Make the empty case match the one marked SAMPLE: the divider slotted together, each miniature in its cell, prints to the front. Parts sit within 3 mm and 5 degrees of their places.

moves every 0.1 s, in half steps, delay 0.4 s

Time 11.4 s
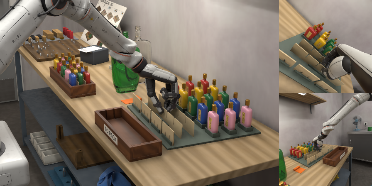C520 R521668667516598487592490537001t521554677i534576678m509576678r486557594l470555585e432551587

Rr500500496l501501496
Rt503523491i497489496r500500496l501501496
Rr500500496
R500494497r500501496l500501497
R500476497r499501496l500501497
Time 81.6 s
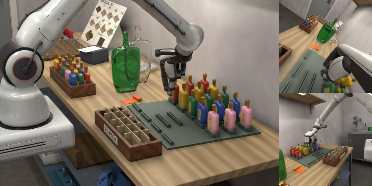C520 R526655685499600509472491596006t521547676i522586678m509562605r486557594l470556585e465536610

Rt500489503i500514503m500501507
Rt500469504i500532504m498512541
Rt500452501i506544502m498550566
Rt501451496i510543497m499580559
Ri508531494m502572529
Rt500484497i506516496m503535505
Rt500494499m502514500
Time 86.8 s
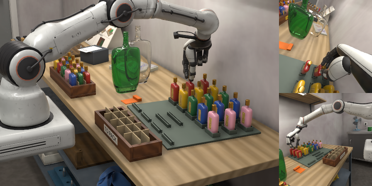C520 R551653722500600500489500599011t522549676i534582678m509580678r486557594l469555585e478569630

Rt501509498i499499499m500496499r500500496l501501496
Rt501507498m500497499r500500496
Ri499496499r500500496l501501496
Rr500500496
Rr500501496l501501497
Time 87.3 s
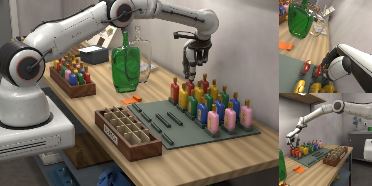C520 R552653722500600500489500599008t521550676i534579678m509578677r486557593l469555584e478569630

Rr500501496l500501497
hold
Rr500501496l500501497
R497494498
R497476498r500501497l500501497
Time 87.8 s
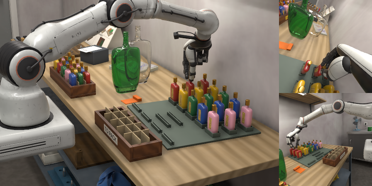C520 R552653722500600500489500599007t522551676i534579678m509578677r486557586l470557578e478569630

R498452496r499502498
R496422489t500507498m499496498r499502498
R490402477
R477400457500498500500t501508498i499496498r500501499
R464408442t501509498r500501499
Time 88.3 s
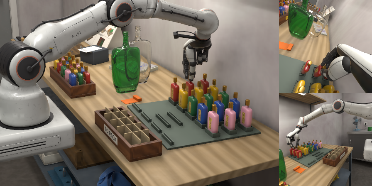C520 R551652722500600500489500599007t522551676i534579678m509578677r486559582l469559574e478568630

R448426430502498501500i499495498
R436446426t501509497m500496498
R421466425499496502500t501509497
R415480427
R409492428498496503500
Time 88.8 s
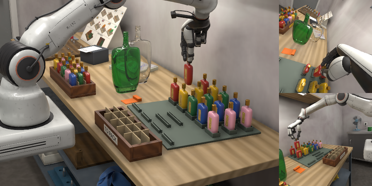C520 R547629715501600501489499599006t522551676i533579678m508578677r486561580l469559572e471550623

R406498428499496504500
R404506434500496503500
R405510437500496503500
R400514439498494503500
R402516440
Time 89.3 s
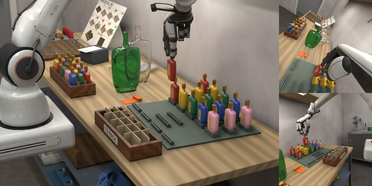C520 R527621695502600502487498599006t522551676i534579678m509577677r486561579l469559572e452526609

R401520442499496504500
R400520444500496503500
R400522444
R401524445499496502500
R406526448
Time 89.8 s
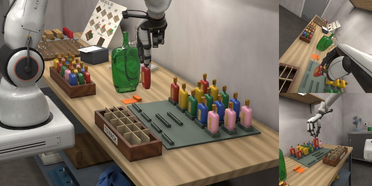C520 R504623680502600504483497599006t522551676i534579678m509577677r486561579l469559572e432514596

R418522455
R438518465
R461514475
R481508488500498503500
R494504495
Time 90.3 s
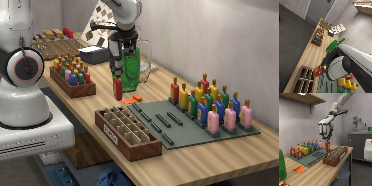C520 R475630664502600505481496598006t522551676i534579678m509577677r486561579l469559572e413510584

hold
R498500499499500502500t500509497i499494498
R500498500
hold
hold
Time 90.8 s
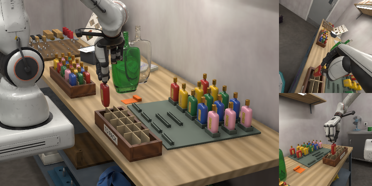C520 R465634659501600505480495598006t522551676i534579678m509577677r486561579l469559572e406510580

hold
hold
R501500498
hold
hold
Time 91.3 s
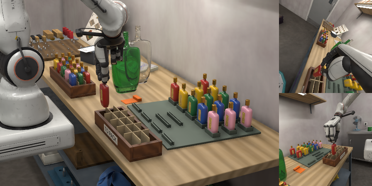C520 R465634659501600504480496598006t521551676i534579678m509577677r486561579l469559572e407510580

hold
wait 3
R500510500
R499524502497498500500
R497536500
R500540500
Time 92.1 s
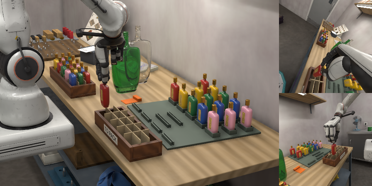C520 R465634659501600504480496598006t521551676i534579678m509577677r486561579l469559572e407510580

R500544497
R501544498
R501538498
R500532497
R500522497
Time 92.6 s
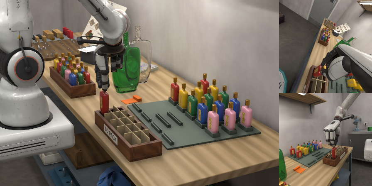C520 R465643659500600503479497598006t521551676i534579678m509577677r486561579l469559572e412510584

R500514497
R498506499
hold
hold
R501500498
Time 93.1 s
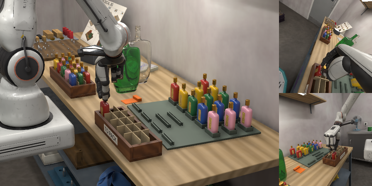C520 R465652659500600503479497598006t521551676i534579678m509577677r486561579l469559572e420511589

Rt500507499i499496499m500497499
R501502498t500502500i500499500m500499500
R498504499t500499500i500501500m500501500
Ri500501500m500501500
R498506499t500498500i500502500m500502500
Rt500498500i500503500m500503500
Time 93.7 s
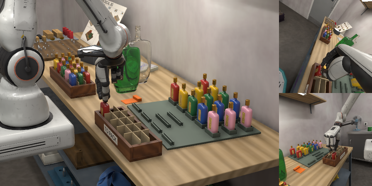C520 R465652659500600503479497598006t521551676i534579678m509578677r486561579l469559572e421511589

R501496498t500494500i500508500m500508500r500499502l500499502
R501474498t500493500i500508500m500509500r500496505l500499504
R507458498t500496500r500497509l500498504
R540458498m500504501r500499506l501498508
R580472498499498502500r500500504l501499505
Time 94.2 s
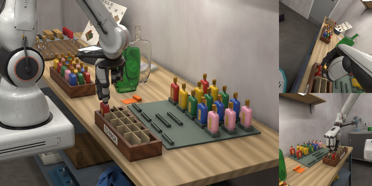C520 R465653659500600503479497598011t521549676i534581678m509580677r486561579l469559572e422511590

R607486498499496502500r500500503l500501504
R612498498497494500500r500500503l501500502
R612502498497494500500r500500503l501500502
R612502498498494499500r500500503
R612502498498494499500r500500503l500499502
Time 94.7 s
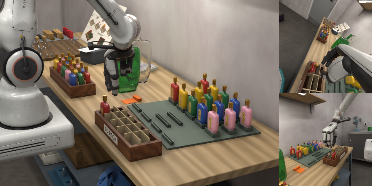C520 R477645659500600503478497598025t521543676i534589678m509589678r486558588l469557581e421511589

R612500498498494499500
R614498499500494497500r500500501
R611496499500494497500
R610494498500494497500l501500500
R611492499500496497500
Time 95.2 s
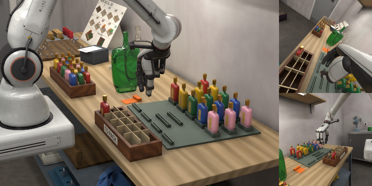C520 R508645659499600501472498596025t521543676i534589678m509590678r486557593l469556584e444518596

R610494498500496497500
R605494497498496496500
R587498498
R563498500500498497500
R537500498
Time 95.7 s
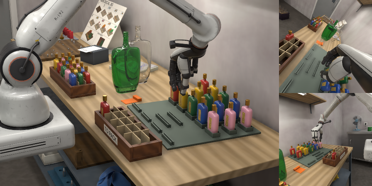C520 R538644659499600501467499594025t521543676i534589678m509590678r486557594l470556585e466532600

R518502499
hold
hold
hold
hold
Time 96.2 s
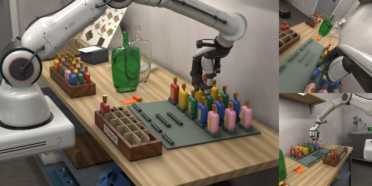C520 R557644658499600500464500593025t521543676i534589678m509590678r486557594l470556585e480548602

hold
hold
hold
R497496500
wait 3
R498516499t500504501i500495500m500495500
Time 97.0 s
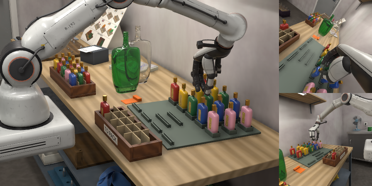C520 R557645659500600500464500593025t521543676i534589678m509590678r486557594l470556585e480548602

R498532499
R498536499t500504500i500495500m500495500
R500528497t500506500i500495500m500495500
R498518499t500506500i500495500m500495500
R498508499i500495500m500495500
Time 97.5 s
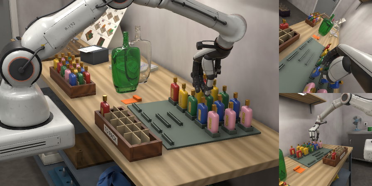C520 R557647659500600500464500593021t521545677i534587678m509587678r486557594l470556585e480548602

Ri500494500m500495500
Rt500503499i499499499m500499499
R498500499t501508498i499498499m500498499r500500499l500500499
Rt501512496i499498498m500497498r500500496l500500496
Rt501513496i499495498m500495497l501500496
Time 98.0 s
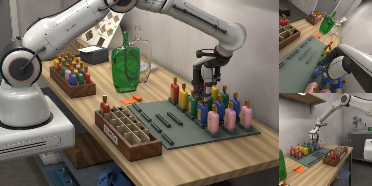C520 R557652659500600500464500593008t521551677i534580678m509580678r486557594l470556585e482551603

Rr500500496l501501496
R498496499i498494498m500494497r500500496l501501496
R496478499r500500496
R488458499r500501496l500501497
R456448492502498501500m499494498r500501496l500501497
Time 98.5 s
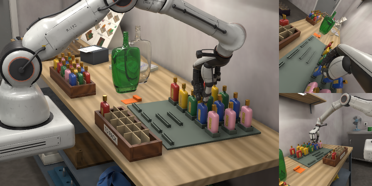C520 R557653659500600500464500593006t521553676i534579678m509580678r486557590l470556581e482551603

R420456487
R398466482500498500500r499501496l500501497
R388472482500496500500
R386478481502496501500
R386480481503496502500r500502498l500501499
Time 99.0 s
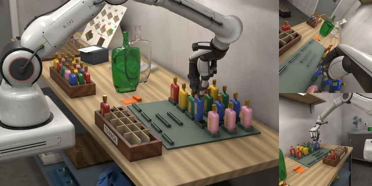C520 R551645658500600501464499593006t521553677i533580678m509580678r486558584l470558576e478545602

R389480481500496503500
R389480481500496503500
R386480481502494504500
R386482481
R386482481500496503500
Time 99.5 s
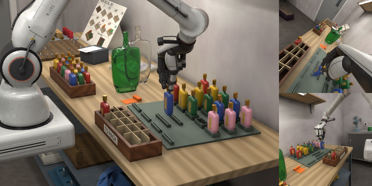C520 R522639653502600502461498592006t521553677i533580678m509579678r486559580l469559573e456524596

R386484481500496503500
R393488482500496503500
R402494483
R428500485499498504500
R456504492
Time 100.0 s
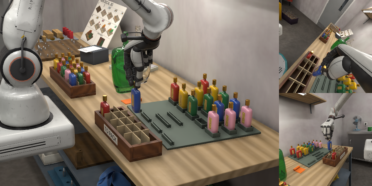C520 R492634648502600504458498591006t521553677i533580678m509579678r486560580l469560573e432513590

R478502496
R491500498500498503500
R498500499
hold
hold
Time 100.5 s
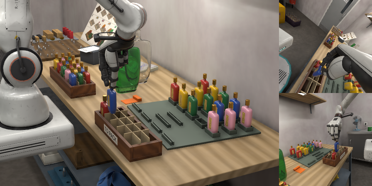C520 R472634645501600504457497590006t521553677i533580678m509579678r486560580l469560573e414510584

Rt499511496i499494498r499501499
hold
hold
hold
hold
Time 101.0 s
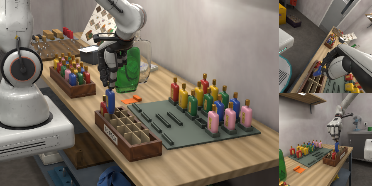C520 R472634645500600504456497590006t521553677i533580678m509579678r486560580l469560573e414510584

hold
R501500498
hold
hold
hold
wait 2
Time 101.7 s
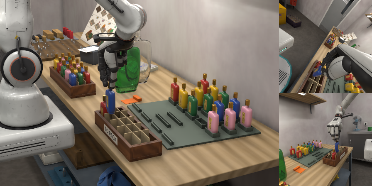C520 R472635645500600504456497590005t521553676i534579678m509579678r485561579l469560572e414510584

hold
R500508497502498501500
R501520498502496501500
R501534498502496501500
R500540500
R498544499t500510497m500494497
R498544499
R498538499
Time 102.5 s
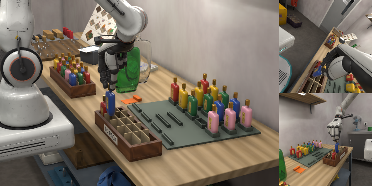C520 R472637645500600504455496589005t521553676i534579678m509579678r485561579l469560572e417510585

R498532499
R498524499
R498516499
hold
hold
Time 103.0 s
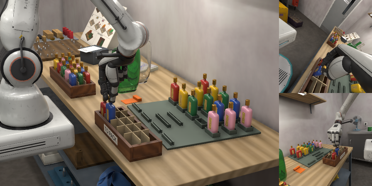C520 R472649645499600505454495589005t521553676i534579678m509579678r485561579l469560572e426512589

R500504497t500508498i499496499m500496498
R500506497t500503499i500499499m500498499
Rt500499500i500501500m500501500
R498508499t500498500i500501500m500501500
R498506499t500498500i500502500m500502500
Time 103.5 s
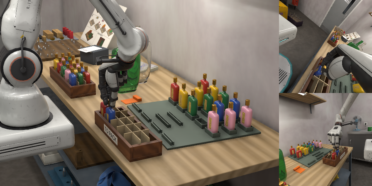C520 R472652645499600505454495589005t521553676i534579678m509579678r485561579l469560572e429513590

R500496497t500498500i500502500m500503500
R500476497t500494500i500506500m500507500r500499502l500499502
R507460498t500493500i500508500m500508500r501496504l500500504
R543458500500504500500t501495500r500497509l500498505
R580470501499506502500r500499506l502497508
R606484500499508502500r500500504
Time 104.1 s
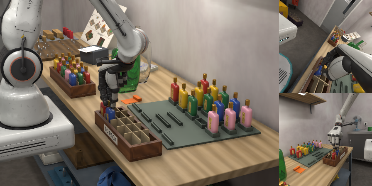C520 R472653645499600505454495589010t521550676i534581678m509581677r485561579l469560572e430513590

R614496499497510500500r500500503l501499503
R614500499497512500500r500500503l500500503
R611500499498512499500r500500503
R611500499498514496500r500500503
R613500501498514496500r500500503l501499501
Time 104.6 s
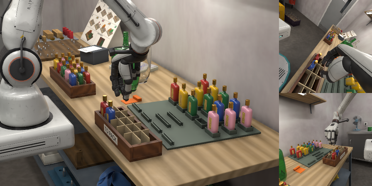C520 R486645645499600505457495590025t521544676i534590678m509590678r486557588l470556581e433514590

R614498499498514496500
R614498499500514497500
R614496499500514497500
R614496499498514496500
R611494499498514496500
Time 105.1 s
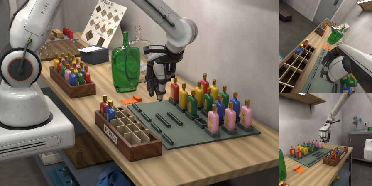C520 R517645645499600503468497595025t521544676i534590678m509590678r486557593l469556584e453522593

R614494502498514496500
R613496501500512497500
R611498499500510497500
R601500499499508494500
R587500501499508494500
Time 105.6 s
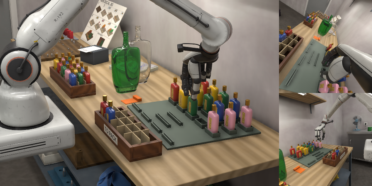C520 R548644645498600501480499598025t521544676i534590678m509590678r486557594l470555585e470535594

R562502502
R536504499
R516502499
hold
hold
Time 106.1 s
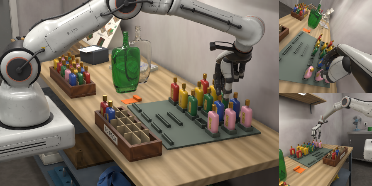C520 R576644646498600500489500599025t521544676i534590678m509590678r486557594l470555585e487557595

hold
hold
hold
hold
hold
